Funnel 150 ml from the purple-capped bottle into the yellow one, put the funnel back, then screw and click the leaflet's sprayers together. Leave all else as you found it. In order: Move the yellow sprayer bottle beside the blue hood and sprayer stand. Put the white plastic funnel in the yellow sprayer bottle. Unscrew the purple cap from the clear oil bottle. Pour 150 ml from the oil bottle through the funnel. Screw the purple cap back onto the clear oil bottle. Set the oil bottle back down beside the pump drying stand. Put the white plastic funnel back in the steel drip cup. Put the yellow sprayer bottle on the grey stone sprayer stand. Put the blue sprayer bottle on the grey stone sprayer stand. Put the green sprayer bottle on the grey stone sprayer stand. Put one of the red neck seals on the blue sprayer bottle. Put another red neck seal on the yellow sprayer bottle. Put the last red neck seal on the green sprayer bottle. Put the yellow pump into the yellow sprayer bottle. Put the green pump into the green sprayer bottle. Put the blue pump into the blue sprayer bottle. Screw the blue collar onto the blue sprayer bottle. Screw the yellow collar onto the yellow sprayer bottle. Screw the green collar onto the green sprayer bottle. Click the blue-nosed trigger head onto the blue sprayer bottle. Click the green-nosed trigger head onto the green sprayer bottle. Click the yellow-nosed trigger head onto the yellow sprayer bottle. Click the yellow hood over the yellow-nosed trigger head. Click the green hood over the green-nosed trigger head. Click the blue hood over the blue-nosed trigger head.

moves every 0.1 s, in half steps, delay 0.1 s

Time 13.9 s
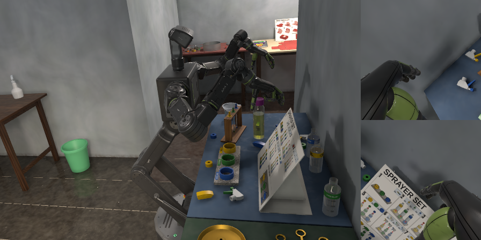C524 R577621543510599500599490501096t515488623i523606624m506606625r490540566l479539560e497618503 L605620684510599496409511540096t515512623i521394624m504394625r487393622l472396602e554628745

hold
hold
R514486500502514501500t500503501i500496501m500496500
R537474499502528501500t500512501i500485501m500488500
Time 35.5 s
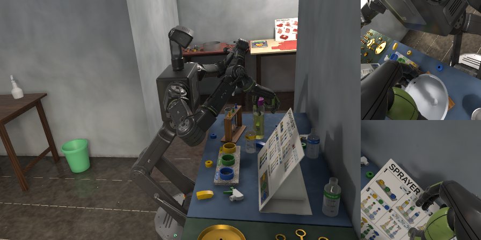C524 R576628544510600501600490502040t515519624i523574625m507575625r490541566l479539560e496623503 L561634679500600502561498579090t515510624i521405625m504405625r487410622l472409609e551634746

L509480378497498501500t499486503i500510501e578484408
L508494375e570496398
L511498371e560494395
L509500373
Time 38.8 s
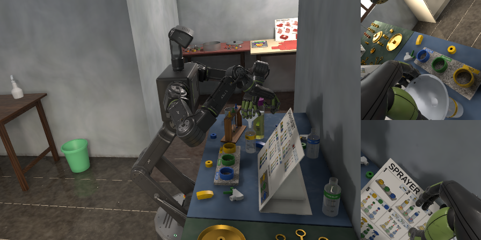C524 R576628544510600501600490502040t515519624i523574625m507575625r490541566l479539560e495623503 L568650594501600504560496580090t515511623i521405625m504406625r487410622l472409609e578632677

L499522502
L499514502
hold
L498500503t499486503
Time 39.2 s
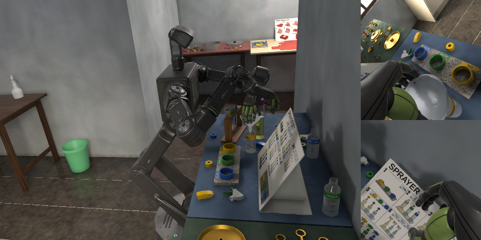C524 R576628544510600501600490502040t515519624i523574625m507575625r490541566l479539560e495623503 L568656594501600504560496580090t515511623i521405625m504406625r487410622l472409609e577635678

Le502494501
hold
hold
Lt500489503i500507501m500502501
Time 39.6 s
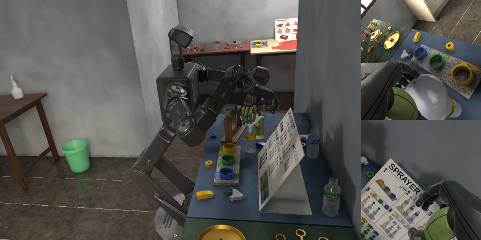C524 R576628544510600501600490502040t515519624i523574625m507575625r490541566l479539560e495623503 L568656594501600504560496580090t514511623i521405625m504406625r487410622l472409609e577635678

Lt500496501i500502500m500501500
Lt500501500i500499500m500499500r500499500l500499500
Lt500504498i500497500m500496500r500496500l500497499
Lt500504497i500495500m500494500r500494500l500495498
Lt500511494i500480493m500481495r500481497l500484492
Lt499512493i500483494m500482495r500482496l500481488
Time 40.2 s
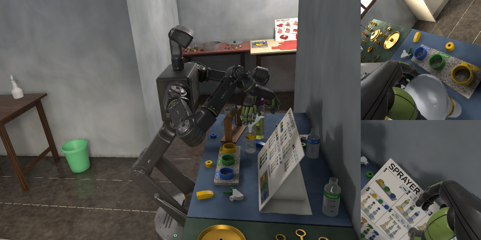C524 R576628544510600501600490502040t515519624i523574625m507575625r490541566l479539560e495623503 L568656594501600504560496580096t514516621i521402625m504402626r487407622l472406608e577635678

Lt500509495r500482495
Lt501500500m500496498r500491497
Lt502497502l499496497
Lt499495502
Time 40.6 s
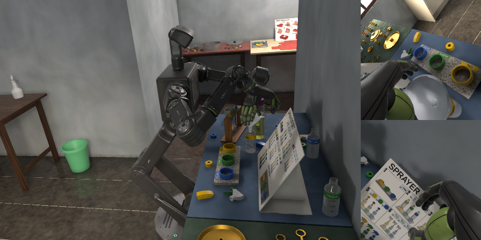C524 R576628544510600501600490502040t515519624i523574625m507575625r490541566l479539560e495623503 L568656594501600504560496580096t514526615i521385619m504385621r487385617l473390599e577635678

Lt500498501
Lt501499500
L499490502t501500500
L499480504
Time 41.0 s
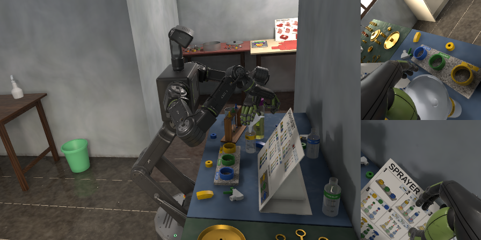C524 R576628544510600501600490502040t515519624i523574625m507575625r490541566l479539560e495623503 L568656594501600504560496580096t515521618i521385619m504385620r487384617l472389597e577635678

L502460508500496500500
L504442515500490500500
L512422532498478499500
L517412550496464499500
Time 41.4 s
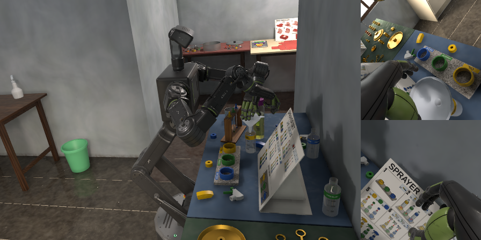C524 R576628544510600501600490502040t515519624i523574625m507575625r490541566l479539560e495623503 L569648596501600504557496582096t515521618i521385619m504385620r487384616l472389597e578631678

L525404566496452499500
L528402575496448499500
L529410581496446499500
L532424585496448499500e494456583
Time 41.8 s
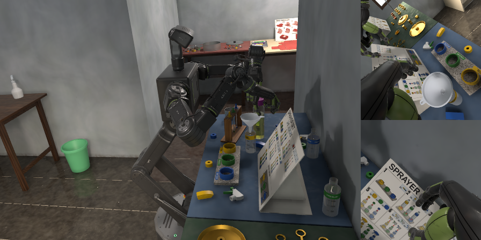C524 R576628544510600501600490502040t515519624i523574625m507575625r490541566l479539560e495623503 L574628608501600502527498596096t515521618i521385619m504385620r487384616l472389597e580621692

L536448595497450498500
L541470606497452498500
L545488615496456499500
L547496619496456499500
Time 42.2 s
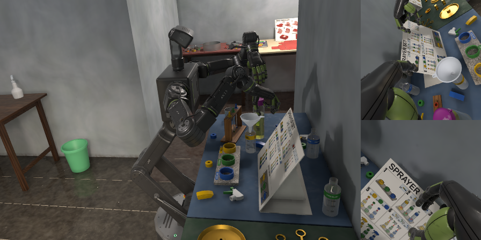C524 R576628544510600501600490502040t515519624i523574625m507575625r490541566l479539560e495623503 L582617628503600499489501599096t515521618i521385619m504385620r487384616l472389597e577615711

L545500618498456499500
L543500617498454499500
L541508610497452498500
L539516602497450498500
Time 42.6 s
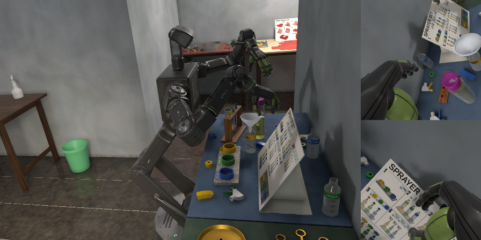C524 R576628544510600501600490502040t515519624i523574625m507575625r490541566l479539560e495623503 L592617653504600497457504590096t515521618i521385619m504385620r487384616l472389597e566618733

L534524591497446498500
L533528583497442498500
L528528572497446498500
L524526565497452498500
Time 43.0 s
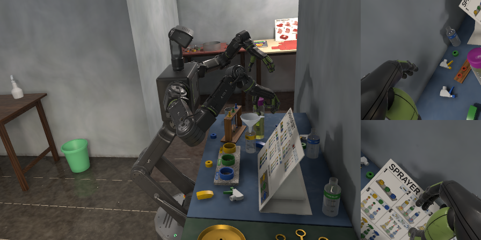C524 R576628544510600501600490502040t515519624i523574625m507575625r490541566l479539560e495623503 L600622674507600496425508565096t515521618i521385619m504385620r487384616l472389597e553620747

L516520547497464498500
L510512528498478499500
L504504512500490500500
hold
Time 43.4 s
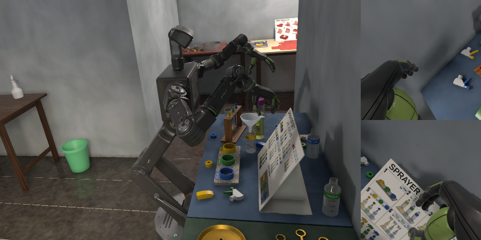C524 R576628544510600501600490502040t515519624i523574625m507575625r490541566l479539560e495623503 L604626684509599496410510542096t515521618i521385619m504385620r487384616l472389597e546621753

hold
hold
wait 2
L498498499
L497498498
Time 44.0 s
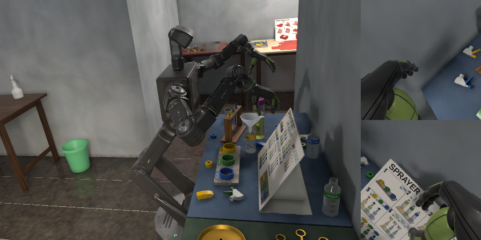C524 R576628544510600501600490502040t515519624i523574625m507575625r490541566l479539560e495623503 L605627685509600496409510541096t515521618i521385619m504385620r487384616l472389597e546621753

hold
L498498499
hold
hold
R499498502
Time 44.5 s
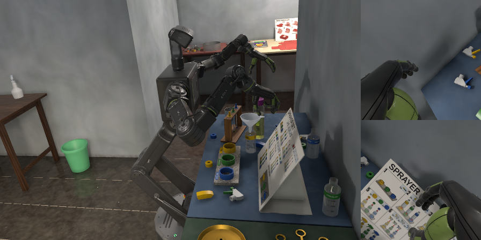C524 R576628544510600501600490502040t515519624i523574625m507575625r490541566l479539560e495623503 L605627684509600496409510541096t515521618i521385619m504385620r487384616l472389597e546621753

R503498509500498500500
R512498521502494501500
R521498534504490501500
R529496549504484501500
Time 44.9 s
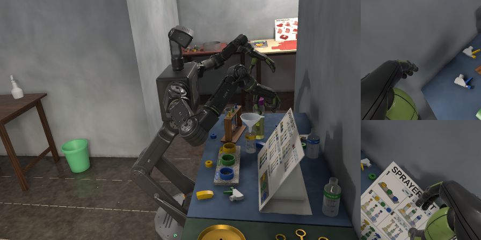C524 R578628547509600502599491505040t515519624i523574625m507575625r490541566l479539560e498623504 L605627684509600496409510541096t515521618i521385619m504385620r487384616l472389597e546621753

R535494565504480501500
R539494580506476502500
R541492596506472502500
R537490608504470501500
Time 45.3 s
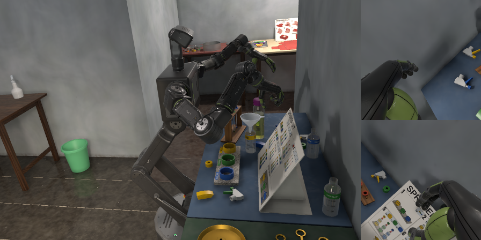C524 R586627563507599508598492520040t515519624i523574625m507575625r490541566l479539560e512625509 L605627684509600496409510541096t515521618i521385619m504385620r487384616l472389597e546621753

R533488617502468501500e586490554
R528486626501466503500 Le494492505
R522484631499466502500
R512484632497466501500
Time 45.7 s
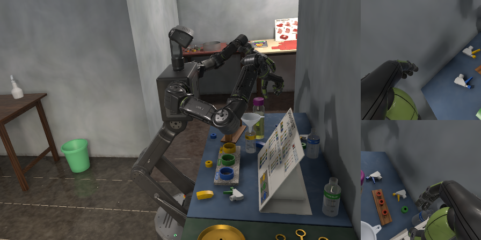C524 R593625589502600510590494544040t515519624i523574625m507575625r490541566l479539560e531623521 L605627684509600496409510541096t515521618i521385619m504385620r487384616l472389597e546620753

R501488626494468501500
R493488619493470500500
R488490606494474498500
R484492594494478498500
